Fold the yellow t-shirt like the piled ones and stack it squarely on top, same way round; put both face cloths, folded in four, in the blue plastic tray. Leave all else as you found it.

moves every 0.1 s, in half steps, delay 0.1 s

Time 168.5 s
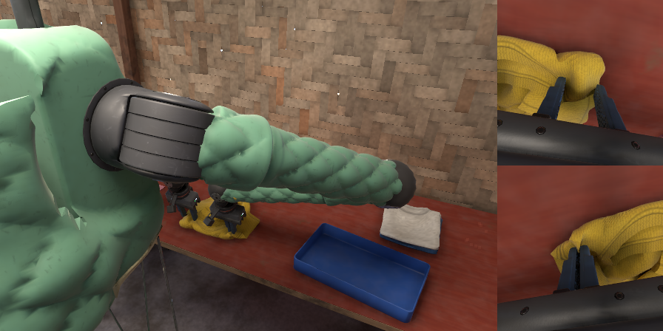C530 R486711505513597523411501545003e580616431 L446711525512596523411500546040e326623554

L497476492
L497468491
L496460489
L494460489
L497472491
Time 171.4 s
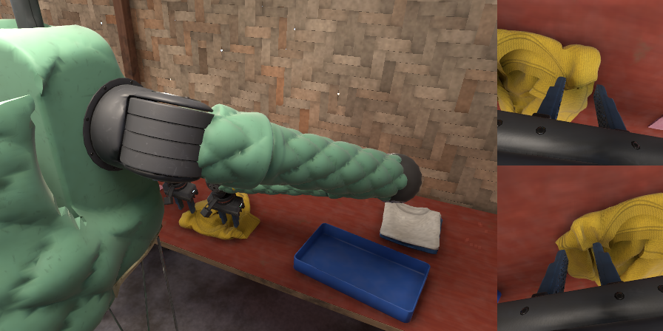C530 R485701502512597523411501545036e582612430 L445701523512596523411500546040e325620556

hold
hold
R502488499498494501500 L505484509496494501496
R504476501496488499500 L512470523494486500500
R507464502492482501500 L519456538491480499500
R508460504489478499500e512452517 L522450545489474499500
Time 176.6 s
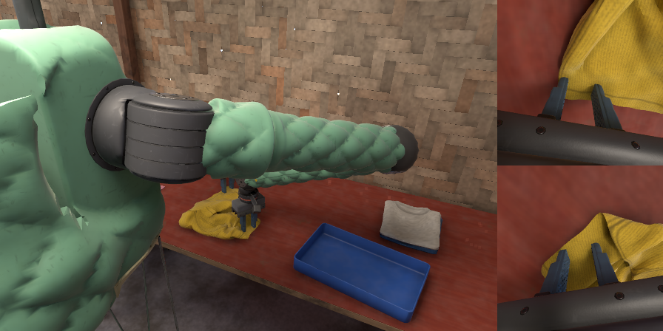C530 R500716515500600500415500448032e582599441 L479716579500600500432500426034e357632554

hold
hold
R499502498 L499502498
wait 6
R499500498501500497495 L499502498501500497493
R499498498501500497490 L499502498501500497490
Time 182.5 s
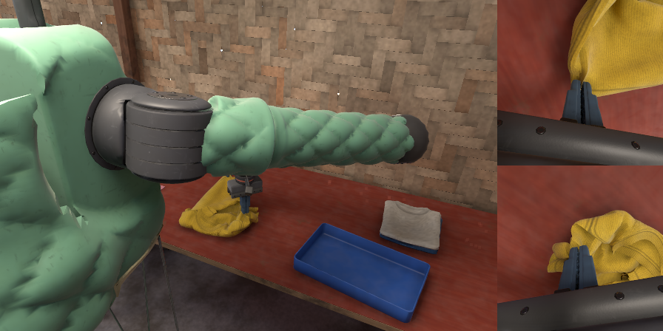C530 R497697514500600500407500463001e585591439 L480700581500600500421500439002e357624558

hold
hold
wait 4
R490484501500506500500 L503486503500506500500
R482468504500510500500 L509476507500512500500
R475452509500514500500 L513462514500518500500
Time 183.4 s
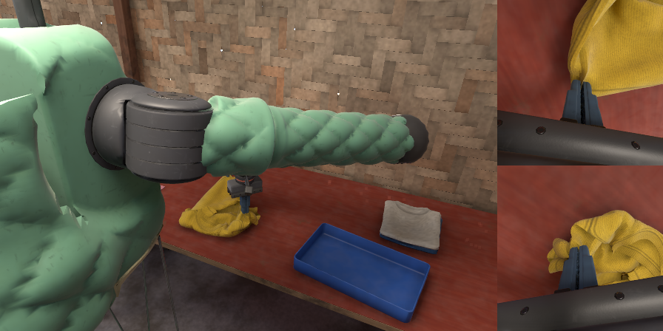C530 R497696514500600500407500464001e585591439 L480699581500600500420500440002e357624559

R470442512500518500500 L517456519500522500500
R467438514499518498500 L518450521500524500500
R466438512499518498500 L518450521500524500500e534472514
R466438512500518500500 L516452522500524500500e534470514
R467438514500520500500 L516450522502524499500
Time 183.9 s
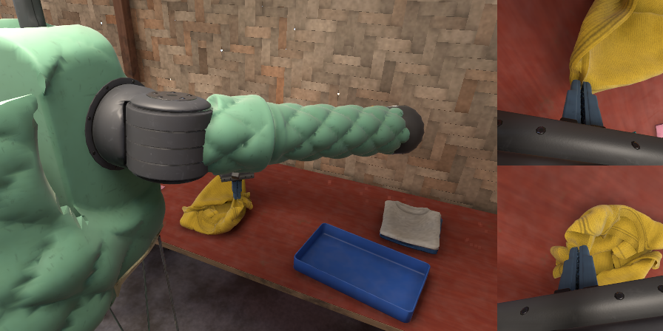C530 R489682517501600500402501478001e583587444 L485689587500600499410500456002e361618562

R467440514500520500500e486476532 L513452519502524499500
R465438514500518500500e484478533 L512448521500524500500
R465438514500518500500e483484531 L511450519500524500500
R465440514500520500500e483484531 L512448521500524500500
R465442514500520500500 L511452519500524500500
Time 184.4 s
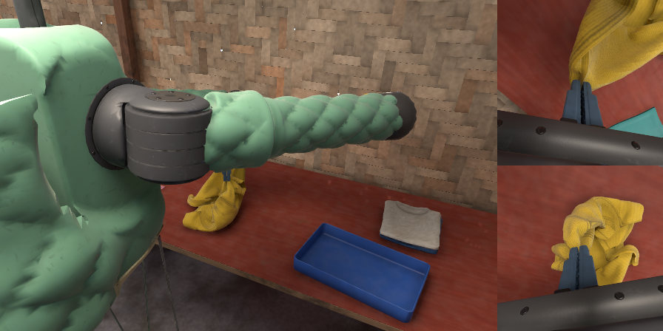C530 R481666522501600500400501496001e580581451 L489676593500600500403500477002e365609565

R463440515500518500500 L511450519500524500500
R465440514500516500500 L510450518500522500500
R465440516500516500500 L509450520502522499500
R465442514500516500500 L507448521502520499500
R463442515500514500500 L503448522500518500500
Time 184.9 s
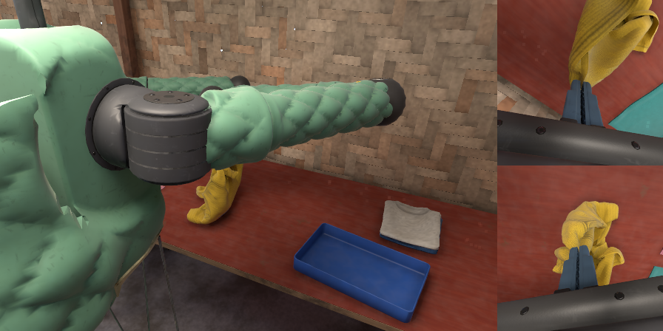C530 R472652526501600500401501512001e576575459 L492664598500600500400500498002e369603567

R464442517500514500500 L500450523500518500500e525472506
R462442518500514500500 L497450527500518500500e523470507
R463444515500512500500 L492450526500518500500
R463444515500512500500 L490450527500518500500
R462442518500514500500 L488448527500518500500
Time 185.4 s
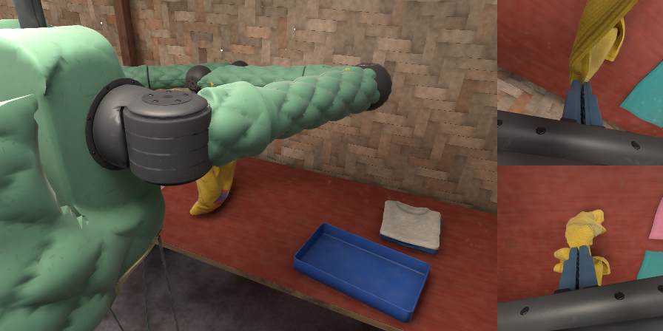C530 R462637531501600500403501525001e570568468 L492652606500600500401500515002e370595569

R462444518500514500500 L486450528500518500500
R462442518500512500500 L484448527500518500500
R462444518500512500500e471474531 L481450526501518502500e515488501
R462444518501512502500 L481448526503518501500e512472504
R462446518503512501500 L481450524502518499500e508468506
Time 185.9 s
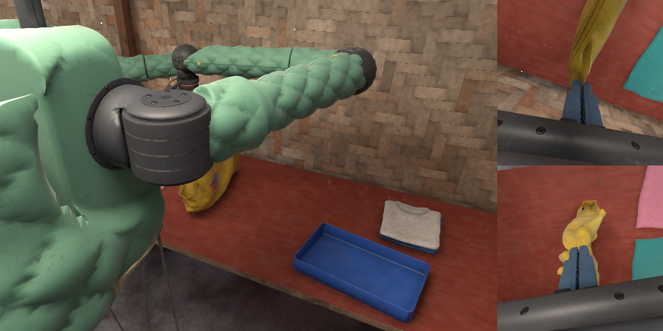C530 R452623536501600499407501536001e562560477 L488639614500600500405500531002e368589571

R459446516502510499500 L478446522500514500500e506470504
R460446518500508500500 L477450519500508500500
R460446518 L477448519500506500500
R460448518500504500500 L474448522
R460448518 L472450522500504500500
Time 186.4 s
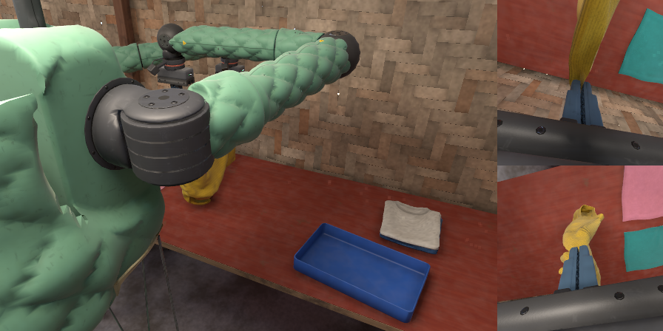C530 R441609542500600500410501543001e552553484 L482626620500600500409500542002e364580572

R460448518500504500500 L469450521501506502500
R458450519500504500500 L467448520
R456448519502504499500 L465446523500504500500
R456448519 L462448524500504500500
R458452519501504502500 L461450522500506500500e496476501
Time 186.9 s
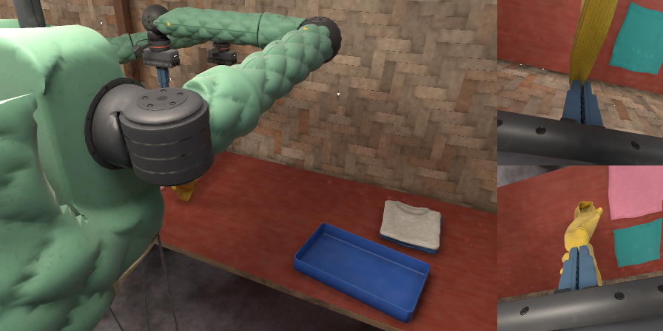C530 R430596548501600500411501546001e542545492 L473614627500600500411500545002e359575573

R467462514 L469460515
R478472510500502500500 L478470510
R491484503 L490486501
hold
hold
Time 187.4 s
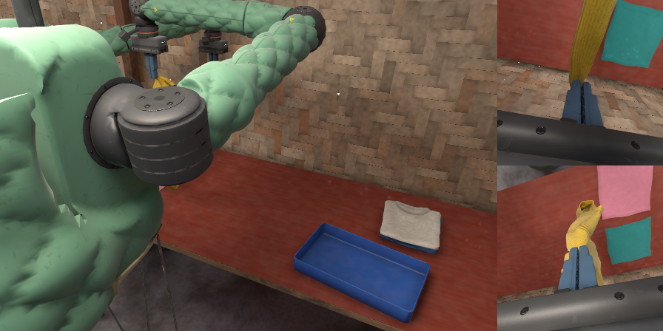C530 R422588552501600499412501548001e534541496 L466606632500600500412500547002e355570573

hold
hold
hold
R498496494 L501494496
hold
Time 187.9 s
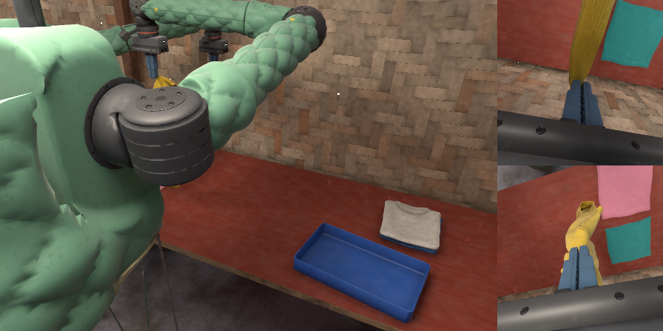C530 R422588552501600499412501548001e534541496 L466606632500600500412500547002e354570573

hold
hold
hold
R501496496 L501496496
hold
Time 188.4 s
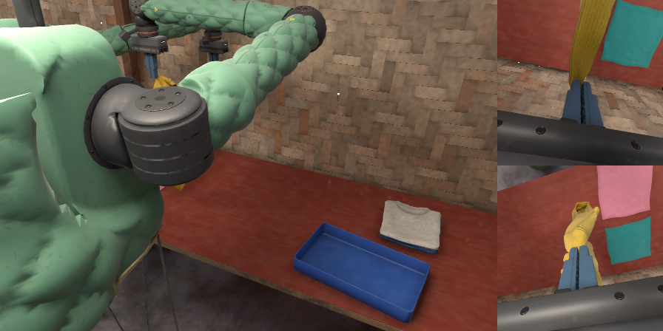C530 R422588552501600499412501548001e534541496 L466605631500600500412500547002e355570573

hold
hold
hold
hold
hold
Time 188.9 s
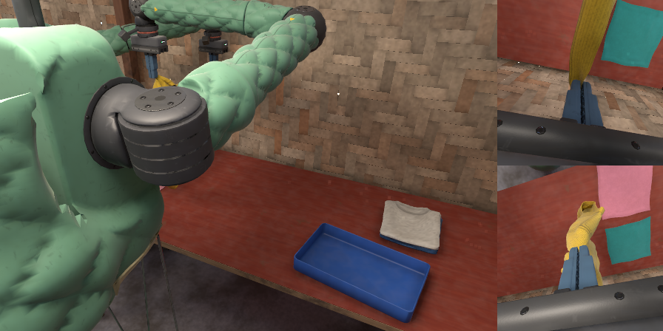C530 R422588552501600499412501548001e534540496 L466605631500600500412500547002e354570573

hold
hold
hold
hold
hold
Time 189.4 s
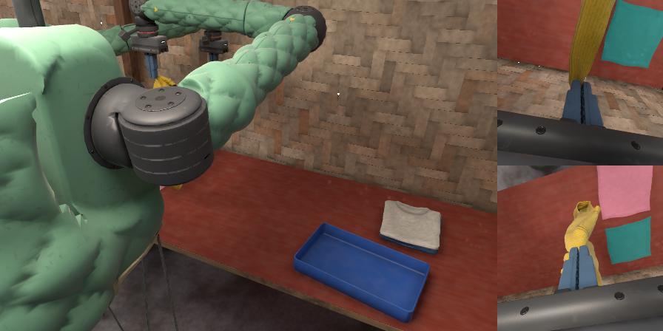C530 R422588552501600499412501548001e534540496 L466605631500600500412500547002e354570573

hold
hold
hold
hold
hold
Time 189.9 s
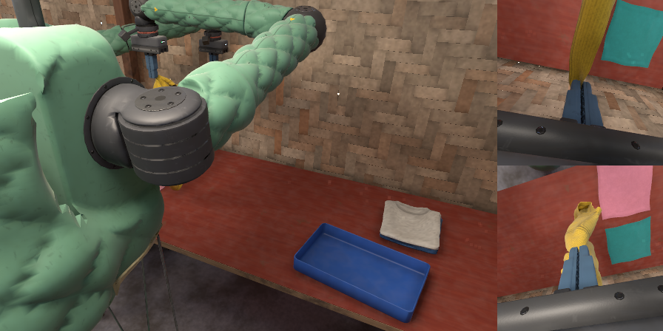C530 R422588552501600499412501548001e534540496 L466605631500600500412500547002e354570573

hold
hold
hold
hold
R509506490 L510506492500502500500
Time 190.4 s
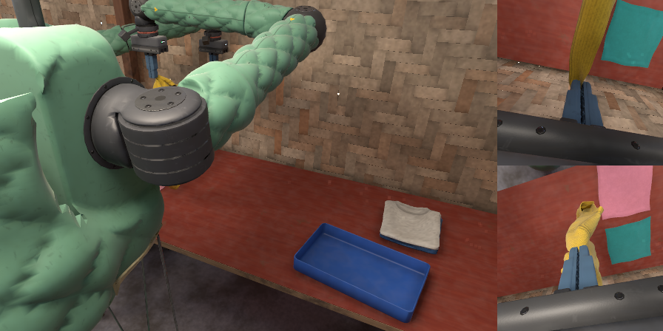C530 R422588552501600499412501548001e534540496 L466605631500600500412500547002e354570573

R520514485 L521516486
R533524478503500501500 L531528481
R540530474 L537534479
R543536472 L540538475
R540536475 L540536475
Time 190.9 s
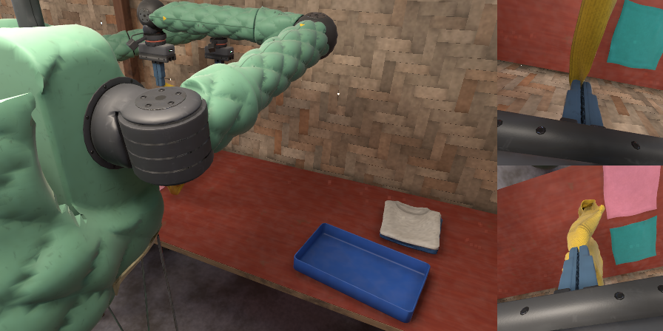C530 R429594548500600501412500548001e541544492 L473613628500600500412500548002e359573573

R540540475 L538540474
R538540474e536528477 L538540474e547524496
R538538476 L538538476e549522496
R538538476 L540536475e549522494
R540542475 L540538475e551526493
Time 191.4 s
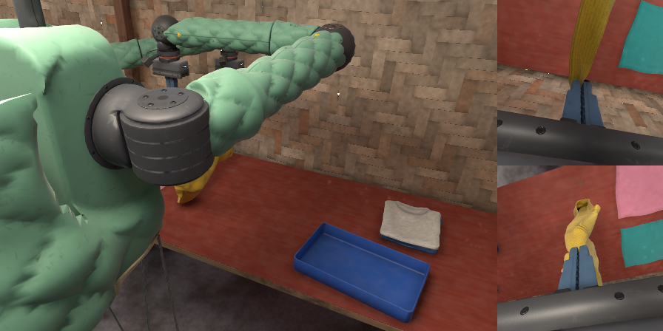C530 R440605542500600501412500548001e551550486 L483624623500600500412500548002e366578572

R540540475 L541540473e552526492
R540540474 L540542475e550526491
R538540476 L540538475
R538542476 L540538475
R538538476 L538538476
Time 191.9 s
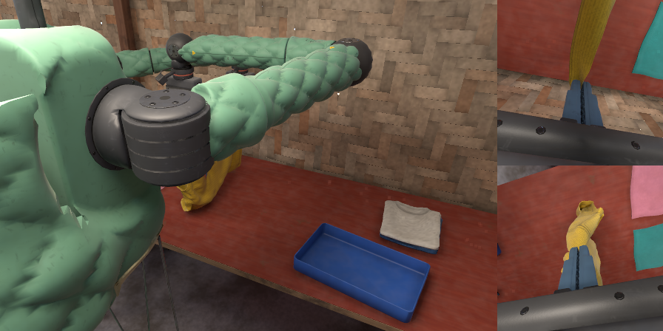C530 R450617537500600500412500548001e560557478 L493635617500600500412500548002e374584571

R540540475 L540540474
R540540474 L540538475
R540538475 L542538475
R538538476 L540538475502500499500
R540540475 L540540474e555524483
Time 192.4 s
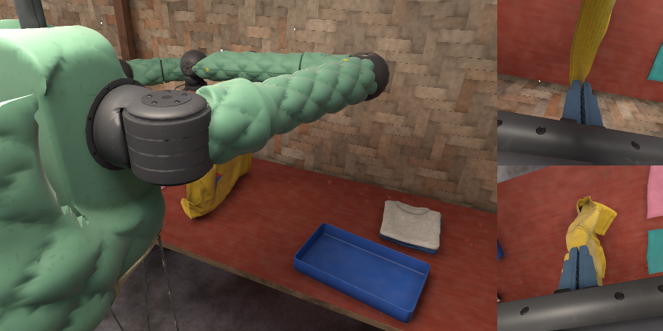C530 R461628531500600501412500548001e568563469 L504647611500600500412500548002e383590569

R538540476 L538538476e555518483
R540540475 L538540476
R538540476 L540538475
R536538477 L538536476
R536538477 L538538476
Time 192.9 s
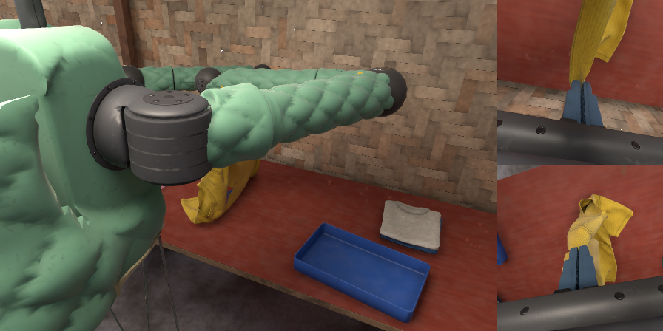C530 R471640525500600501412500548001e576569459 L515658605500600500412500548002e393594565

R536538477e525522462 L536538477
R538540476e521522463 L536538477
R536540477e521520463 L536538477
R535536479 L535538477
R528528482 L530528481
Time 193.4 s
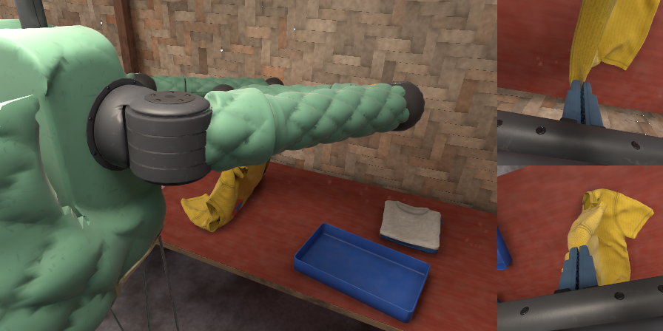C530 R482651519500600501412500548001e583574449 L526669599500600500412500548002e403600561

R519520487 L519518487
R506510494 L507506491
hold
R496496499 L496498499
hold
